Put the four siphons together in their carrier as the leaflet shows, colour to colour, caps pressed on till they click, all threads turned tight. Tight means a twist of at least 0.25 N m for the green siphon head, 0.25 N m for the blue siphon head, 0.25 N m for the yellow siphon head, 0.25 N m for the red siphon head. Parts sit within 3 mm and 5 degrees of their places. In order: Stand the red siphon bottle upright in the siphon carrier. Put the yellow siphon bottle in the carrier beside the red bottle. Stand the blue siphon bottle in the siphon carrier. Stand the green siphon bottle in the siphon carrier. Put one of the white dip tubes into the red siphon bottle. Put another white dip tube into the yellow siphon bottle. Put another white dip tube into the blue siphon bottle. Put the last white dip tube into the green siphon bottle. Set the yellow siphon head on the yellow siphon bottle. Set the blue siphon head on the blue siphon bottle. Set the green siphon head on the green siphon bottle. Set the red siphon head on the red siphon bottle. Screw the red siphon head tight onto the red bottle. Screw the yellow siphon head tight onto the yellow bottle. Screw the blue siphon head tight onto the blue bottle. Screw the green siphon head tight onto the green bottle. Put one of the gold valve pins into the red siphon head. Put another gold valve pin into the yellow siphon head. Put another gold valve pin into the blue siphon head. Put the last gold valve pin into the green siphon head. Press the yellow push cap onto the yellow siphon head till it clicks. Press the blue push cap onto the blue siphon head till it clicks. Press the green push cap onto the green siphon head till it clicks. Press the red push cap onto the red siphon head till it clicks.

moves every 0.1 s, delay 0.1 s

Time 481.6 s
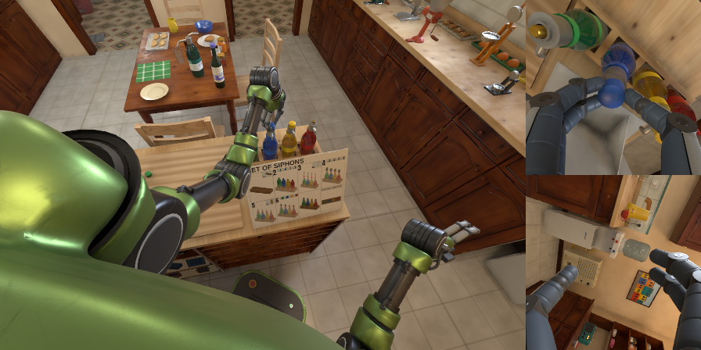C558 R648660293594524525512409541080t500451645i512547646m488548646e550657218 L505657412492599492571511570019t500518644i512482646m488481646e472633329

hold
Lt500478491i500518493m500520492
Lt500475489i500520492m500522491
Lt500473487i500522491m500524490
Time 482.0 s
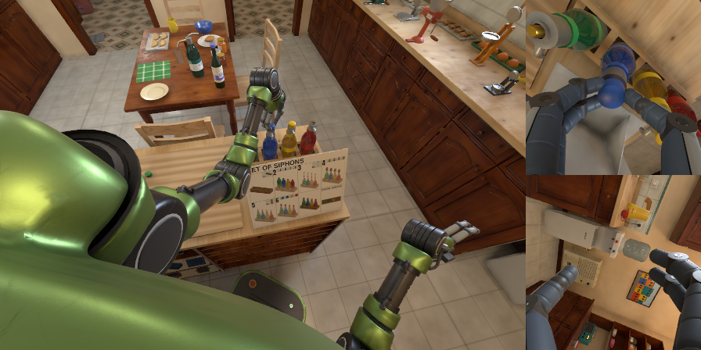C558 R648660293594524525512409541080t500451645i512547646m488548646e550657219 L505657413492599492571511570019t500518644i512482646m488482646e472633329

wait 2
L499499499
L499496498
L498495498500500498500
L498496498500500496500t500475489i500520492m500522491
L498499498t500481492i500516494m500518493
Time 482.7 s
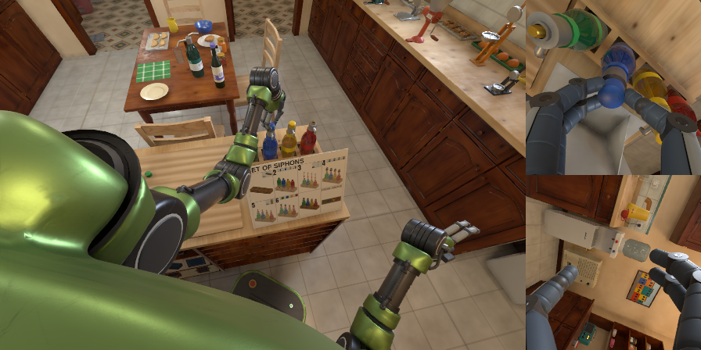C558 R648660293594524525512410541080t500451645i512547646m488548646e550657218 L505657412493599492571511570019t500518644i512482646m488482646e472633328

L498502498
L499504498
L500504499
hold
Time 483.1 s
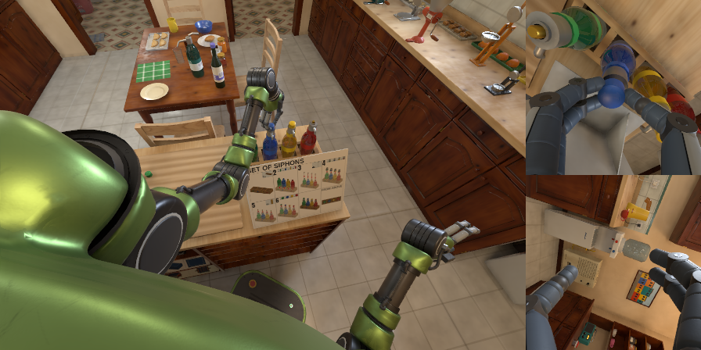C558 R648660293594524525512409541080t500451645i512547646m488548646e550657218 L505657412496600492571509570019t500518644i512482646m488482646e471634328

Lt500478491i500518493m500520492
Lt500476489i500520492m500522491
Lt500473487i500522491m500524490
Li500522490
hold
L500500499
L500497499
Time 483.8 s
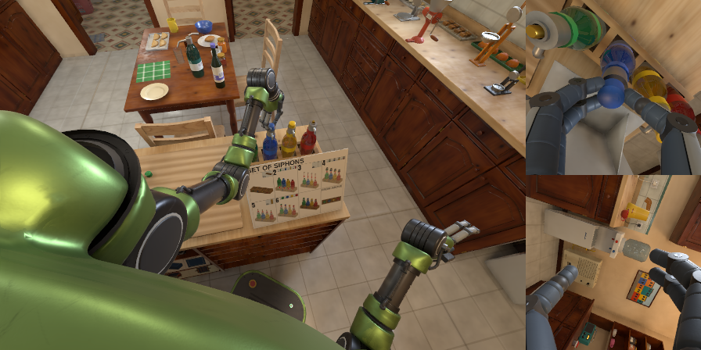C558 R648660293594524525512409541080t500451645i512547646m488548646e550657219 L505657412496600492571508570019t500518644i512482646m488482646e471634328

L500495499
L500495500499500500500
L500497500t500478491i500518493m500520492
L500501499t500482493i500516494m500518493
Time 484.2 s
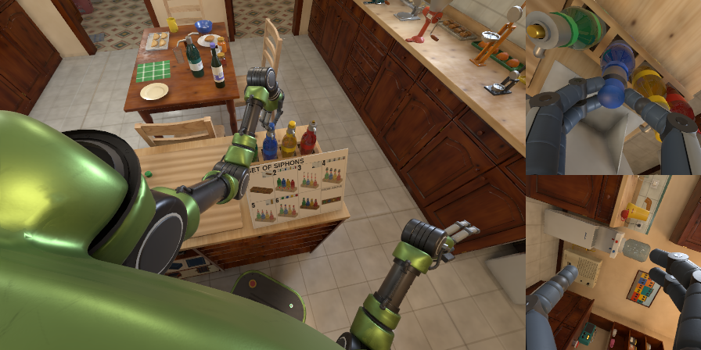C558 R648660293594524525512410541080t500451645i512547646m488548646e550657218 L505657412496600492571509570019t500518644i512482646m488482646e471634328

L500504498
L500505499t500481492
hold
Lt500479492m500519493
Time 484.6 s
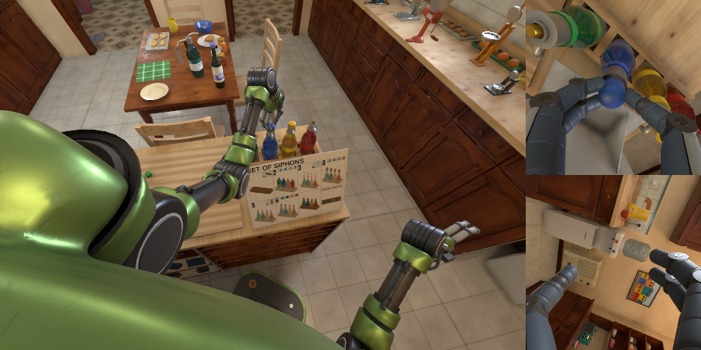C558 R648660293594524525512409541080t500451645i512547646m488548646e550657218 L505657412496600491571509570019t500519645i512483646m488482646e471633329

Lt500477489i500519492m500521491
L499502499t500474487i500521491m500523490
Lt500473487i500522491m500524490
L499502499
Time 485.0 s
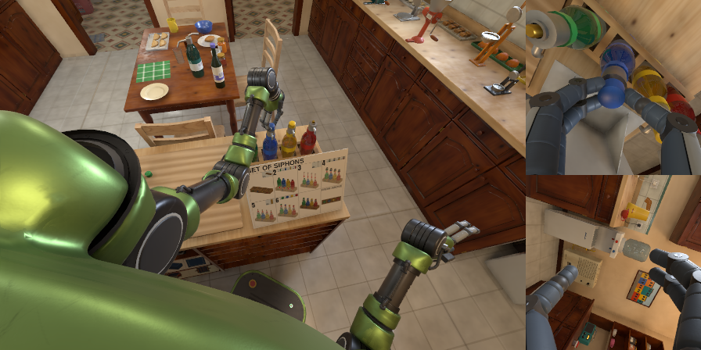C558 R648660293594524525512409541080t500451645i512547646m488548646e550657219 L505657413496600491571509570019t500518644i512483645m488482646e471633329

Lm500524489
L499498499
L499495499
L499495499500500498500
L498496499500500497500t500478491i500518493m500520492
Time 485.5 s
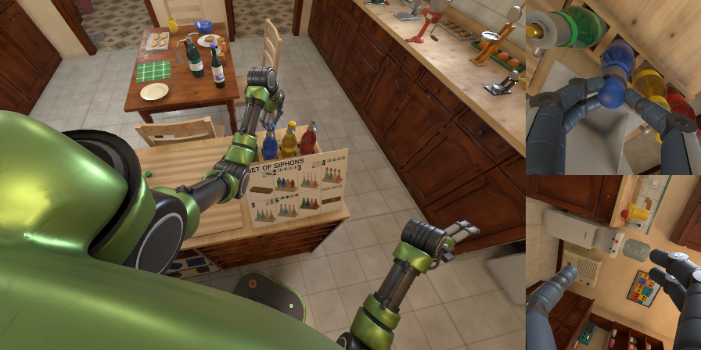C558 R648660293594524525512409541080t500451645i512547646m488548646e550657218 L505657412496600491571509570019t500518644i512483646m488482646e471633329

L498499498t500481492i500515494m500518493
L499502498
L499504498t500481492
L500504499
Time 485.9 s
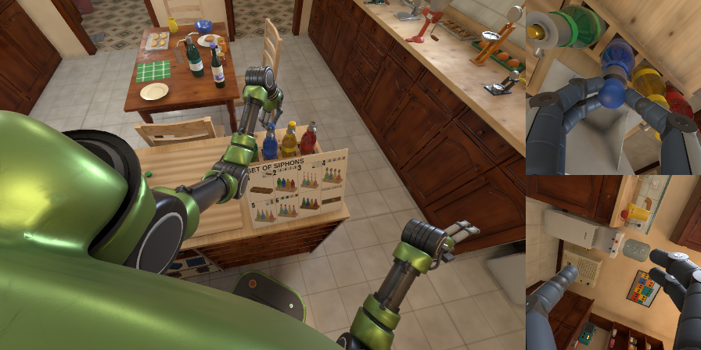C558 R648660292594524525512409541080t500451645i512547646m488548646e550657218 L505657412498600491571508570019t500519645i512483646m488482646e470634328

L500503499
hold
hold
hold
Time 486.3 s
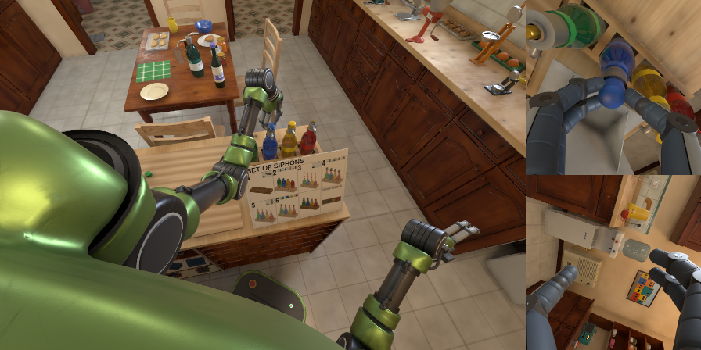C558 R648660293594524525512409541080t500451645i512547646m488548646e550657218 L505658412498600491571508570019t500519645i512483646m488482646e470634328

hold
hold
L499500499
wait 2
L499505499
L499510499
L499515499t500479492i500516494m500519493
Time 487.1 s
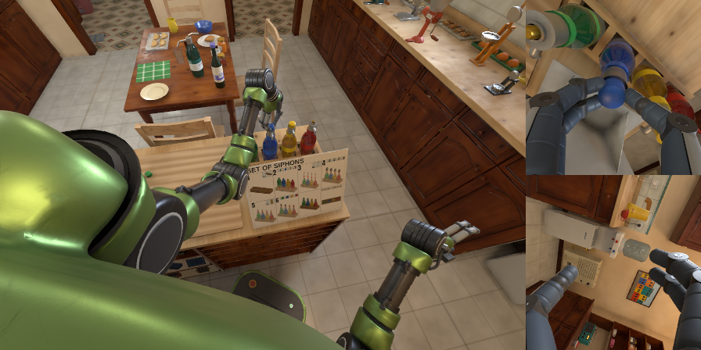C558 R648660293594524525512409541080t500451645i512547646m488548646e550657218 L505658412498600491571507570019t500519645i512483646m488482646e470634328

L499519498t500477490i500519493m500521492
L499519499t500473486i500521492m500522491
L499517499t500472486m500523491
L498511499t500472486
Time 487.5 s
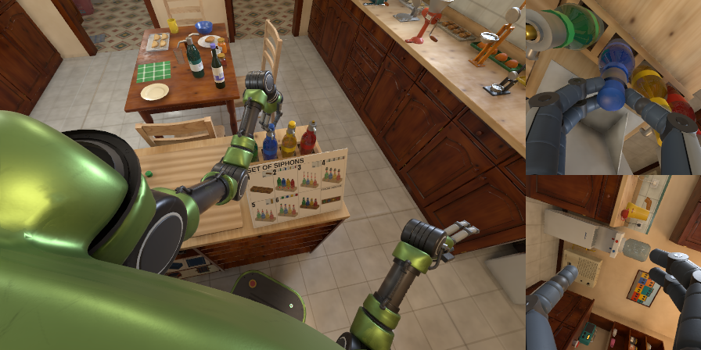C558 R648660293594524525512409541080t500451645i512547646m488548646e551657220 L505660414499600492571507570019t500518644i512482645m488482646e470634329

L498506498i500522492
L498503499
L498501499
L498501498499500499500
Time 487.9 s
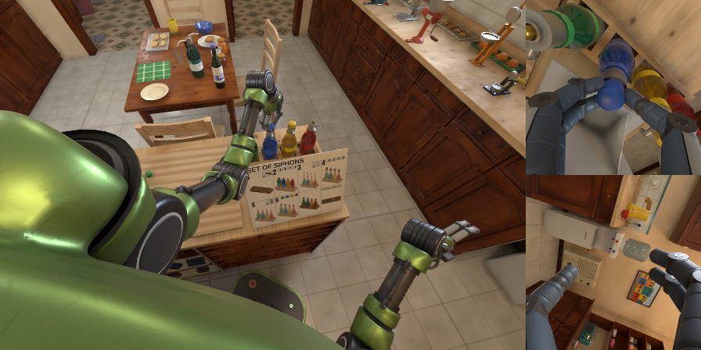C558 R648660293594524525512409541080t500451645i512547646m488548646e550657219 L505659413498600491571507570019t500517644i512482645m488481646e470634329

hold
hold
hold
L499499499
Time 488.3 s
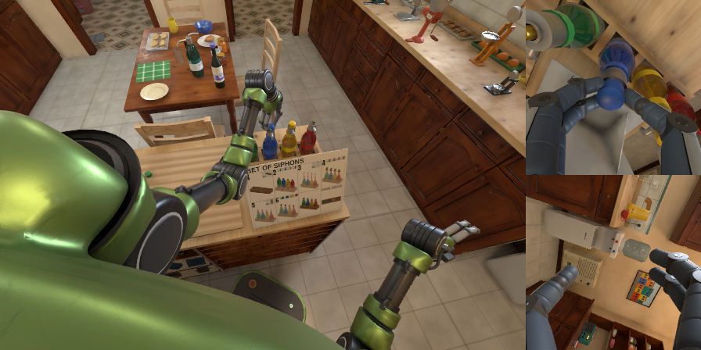C558 R648660293594524525512409541080t500451645i512547646m488548646e550657219 L505659412499600491571507570019t500517644i512482645m488481646e470634328

hold
hold
hold
hold
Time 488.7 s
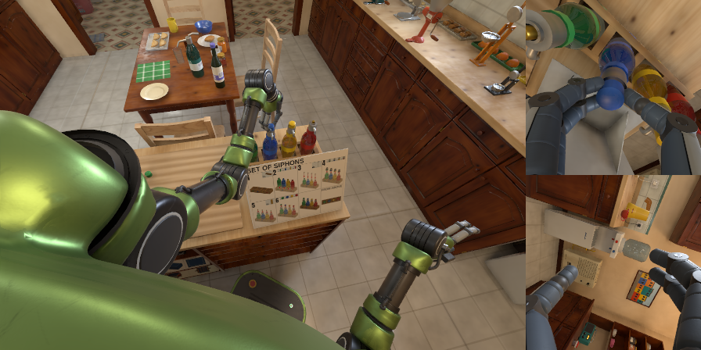C558 R648660293594524525512409541080t500451645i512547646m488548646e550657218 L505659412499600490571508570019t500517644i512482646m488481646e470634328

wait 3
Lt500474487i500522491m500523490
Lt500487495i500511496m500511496
Lt500501500i500500501m500500501
Lt500501500i500498500m500498500
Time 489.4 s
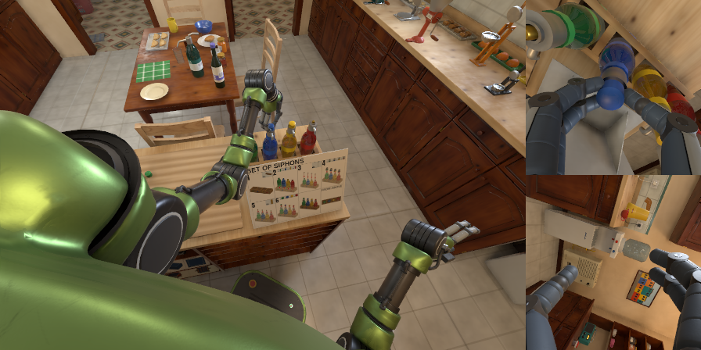C558 R648660293594524525512409541080t500451645i512547646m488548646e550657218 L505659412499600490571507570020t500518644i512482646m488481646e470634328

Lt500502500i500497500m500497500
Lt500502500i500496500m500496500
L500499499t500508500i500492500m500492500
Lt500510501
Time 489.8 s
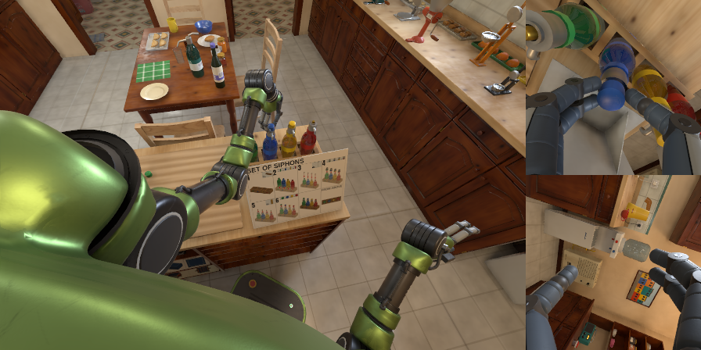C558 R648660293594524525512409541080t500451645i512547646m488548646e550657218 L505659412499600490571508570027t500522644i512478646m488477647e470634328

Lt500507501
hold
hold
L499497499
L499493498i500499501
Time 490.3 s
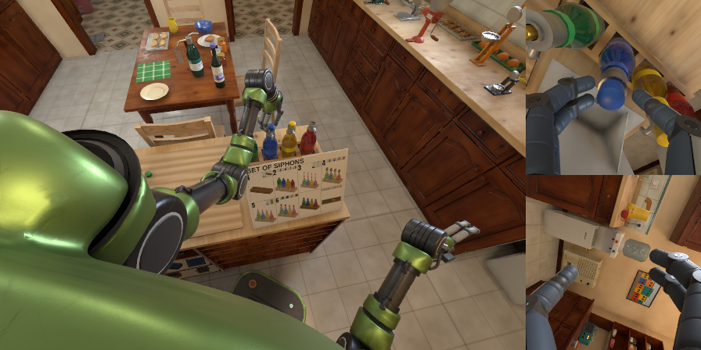C558 R648660293594524525512409541080t500451645i512547646m488548646e550657218 L505659412499600491571507570041t500530645i512472646m488471647e470634328

L500487498503501501500
L501482498507501501500
L502483498508501501500
hold
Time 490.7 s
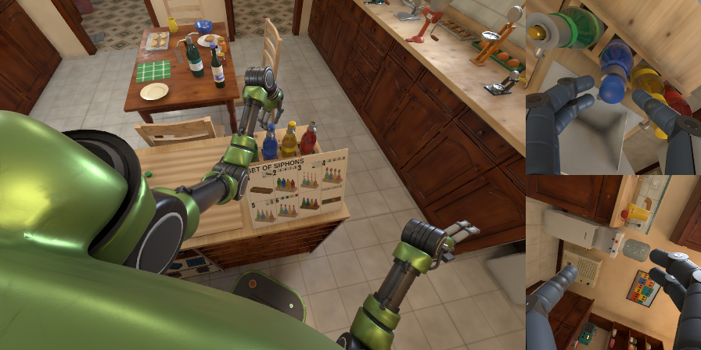C558 R648660292594524525512409541080t500451645i512547646m488548646e550657218 L505655412498600495572505570042t500530645i512471647m488471647e470634328

hold
hold
hold
Lt500495500i500506500m500505500
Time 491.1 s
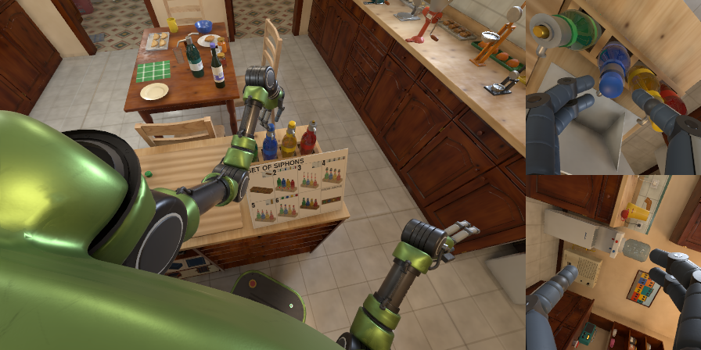C558 R648660293594524525512409541080t500451645i512547646m488548646e550657218 L505653412498600498572503569042t500530645i512471647m488471647e470635327

L499499499
Lt500495500i500506500m500505500
Lt500495500i500506500m500505500
Lt500495500i500506500m500505500
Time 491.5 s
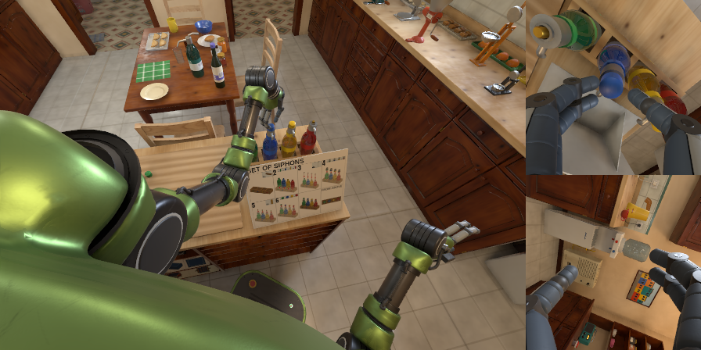C558 R648660293594524525512409541080t500451645i512547646m488548646e550657218 L505653412498600498572503569031t500525645i512477647m488476647e470635327

Lt500495500i500506500m500505500
Lt500495500i500506500m500505500
Lt500495500i500506500m500505500
Lt500495500i500506500m500505500
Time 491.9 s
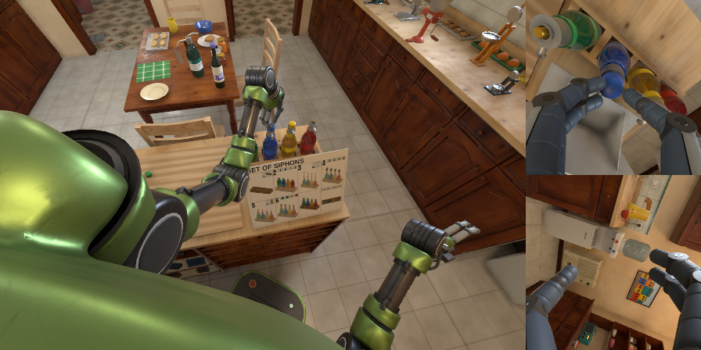C558 R648660293594524525512409541080t500451645i512547646m488548646e550657218 L505653412498600498572503569018t500518645i512484647m488482647e470635327

Lt500495500i500506500m500505500
Lt500495500i500506499m500505500
Lt500495500i500506499m500505500
Lt500495500i500506500m500506500
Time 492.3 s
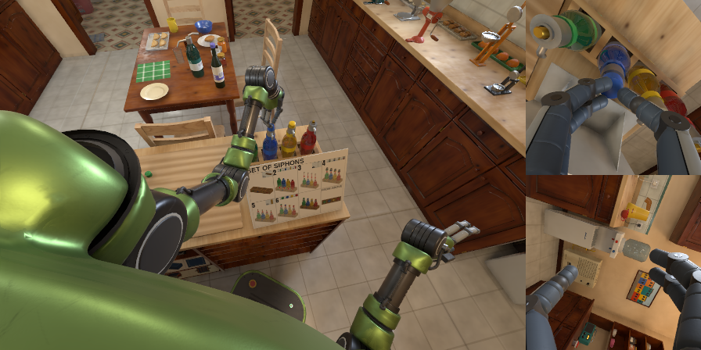C558 R648660293594524525512409541080t500451645i512547646m488548646e550657218 L505653412498600498572503569006t500512645i512491647m488488647e470635327

Lt500495500m500506500
L500501499t500495500m500506500
L500508499t500495498i500504498m500504498
L500515499t500486493i500511495m500511495
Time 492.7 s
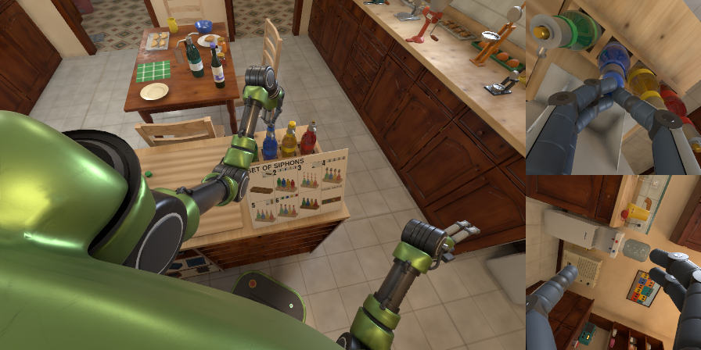C558 R648660293594524525512409541080t500451645i512547646m488548646e550657218 L505653412498600498572503569000t500507646i512495647m488494647e470635327

L499521499t500477486i500519490m500518490
L499524498t500473483i500522488m500521489
L498523498t500475484
L497518497t500483489m500517490
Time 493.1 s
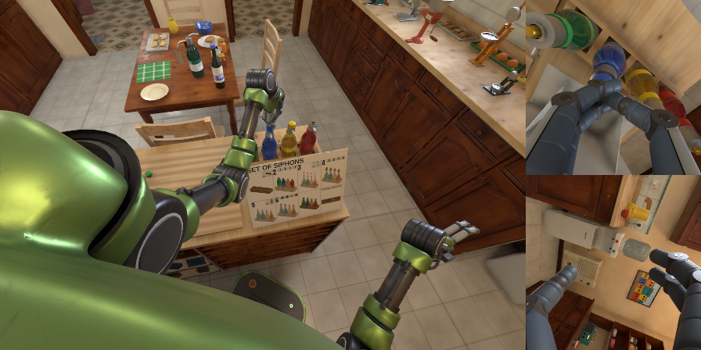C558 R648660293594524525512409541080t500451645i512547646m488548646e550657220 L506655414498600500572501570000t500495638i512501644m488500644e470635327

L496509497t500488493i500516491m500516491
L496500497t500490496i500513493
L497494498t500490495m500514492
L497490498
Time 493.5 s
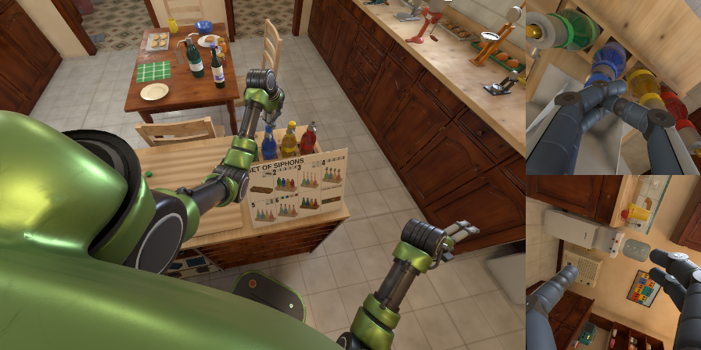C558 R648660293594524525512409541080t500451645i512547646m488548646e550657219 L505655413498600498572503569000t500492637i512505642m488503642e470635327

L498490498t500492495i500510494m500510494
Lt500495498i500507496m500507497
Lt500499500i500503499m500503499
Lt500504502i500499501m500499501
